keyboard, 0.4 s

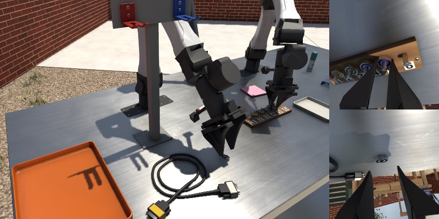R 164 443 523, 42 73 -54, 78 0 62, 42. L 390 450 772, -2 96 -26, 100 0 -8, 21. Camera 1276, 0 52 85, 100 0 0

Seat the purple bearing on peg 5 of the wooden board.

L> a1 j1 z15
